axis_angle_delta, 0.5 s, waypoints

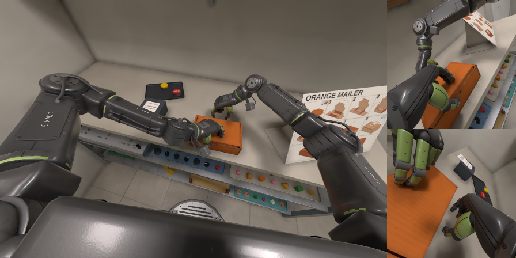R 553 -63 916, 1 0 -100, 4 100 0, 29, tips 15 17 124, 15 77 125, 6 43 74, -10 40 67, -21 39 60. L 394 -39 943, 10 -30 -95, -74 61 -27, 45, tips 15 -17 124, 24 -77 125, 6 -77 126, -10 -40 66, -21 -39 59. Base. Head 8 54. Camera 97 10 1412, 59 8 -81, 14 -99 0

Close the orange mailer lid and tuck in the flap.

right position: 0.0 0.0 0.0; gripper: 2.9; thumb: 0.0 0.0 0.0; index: 0.0 0.0 0.0; middle: 0.0 0.0 0.0; ring: 0.0 0.1 0.0; little: 0.0 0.0 0.0
left position: -1.3 0.0 -1.8; rotation: 0.14 0.19 -0.97 2.4; gripper: 4.4; thumb: 0.0 0.0 0.0; index: 0.0 0.0 0.0; middle: 0.0 0.2 0.0; ring: -0.1 0.0 0.0; little: 0.1 0.0 0.0
base: 0.0 0.0 0.0
